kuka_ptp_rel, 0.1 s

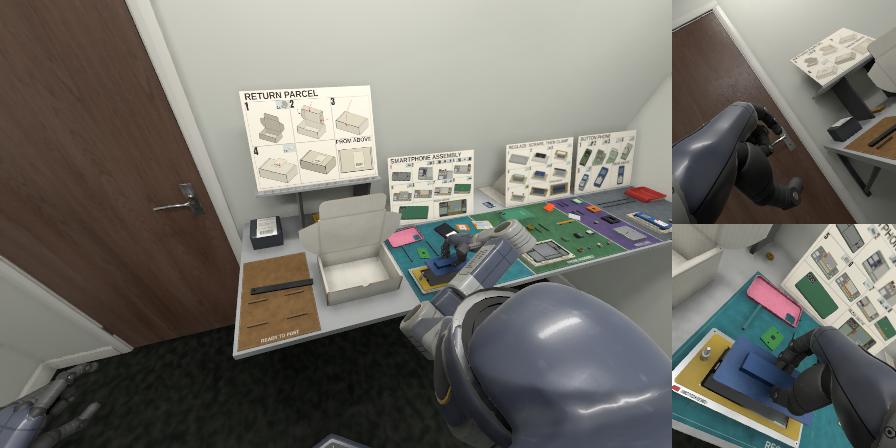R joints 49 38 32 79 13 -93 -60, 345 -626 85, 0 -2 -100, 96 -27 0, 19, tips 14 29 124, 23 62 125, 7 63 125, -10 43 56, -22 42 51. L joints 23 4 32 100 91 -92 -77, 430 279 174, 64 -50 -57, -45 35 -82, 42, tips 15 -8 118, 15 -86 119, 7 -44 74, -10 -40 66, -21 -39 60. Torso joints 644. Base. Head -30 40. Camera 106 -44 663, 66 -38 -65, -50 -87 0

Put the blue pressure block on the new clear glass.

R: PTP_REL {A1 -0.35, A2 -1.19, A3 0.29, A4 0.09, A5 0.25, A6 1.22, A7 0.08}
R: GRIP(3.3)
R: SET_thumb({thumb_x 1.5, thumb_y 1.8, thumb_z -1.1})
R: SET_middle({middle_x -0.4, middle_y -0.9, middle_z 0.0})
L: GRIP(42.3)
